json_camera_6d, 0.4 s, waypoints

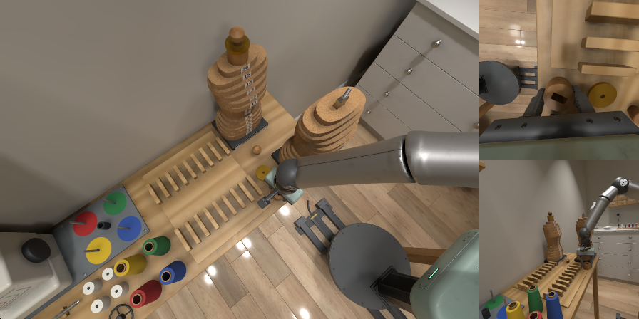R 132 110 744, 2 34 94, -72 -65 25, 51. Base. Camera 756, -2 -34 -94
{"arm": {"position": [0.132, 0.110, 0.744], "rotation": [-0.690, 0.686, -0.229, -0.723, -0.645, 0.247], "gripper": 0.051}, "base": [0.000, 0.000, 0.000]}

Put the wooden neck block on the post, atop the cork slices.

{"arm": {"position": [0.132, 0.098, 0.709], "rotation": [-0.684, 0.691, -0.232, -0.729, -0.640, 0.243], "gripper": 0.041}, "base": [0.000, 0.000, 0.000]}
